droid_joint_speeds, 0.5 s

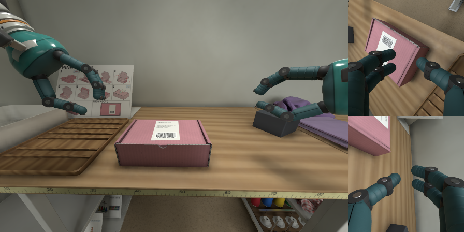R joints 11 65 -6 130 62 -30 21, 471 -213 181, 73 61 -32, 41 -2 91, 16, tips 0 -17 145, 12 16 146, -12 16 147. L joints 61 73 -42 102 118 -72 -34, 448 187 179, -4 -65 -76, -35 72 -60, 30, tips 0 24 145, 12 -23 147, -12 -23 147. Torso joints 473. Base. Head 0 22. Camera 201 0 243, 93 0 -37, 0 -100 0

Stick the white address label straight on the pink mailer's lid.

[0.00, 0.00, 0.00, 0.00, 0.00, 0.00, 0.00, 0.88, 0.000, 0.000, 0.000, 0.000, 0.000, 0.000, 0.000, 0.000, 0.000, -0.01, 0.02, 0.01, 0.00, 0.02, -0.01, -0.02, 0.76, 0.000, 0.000, 0.000, 0.000, 0.000, 0.000, 0.000, 0.000, 0.000, 0.000, 0.000, 0.000, 0.000, 0.00, 0.00]
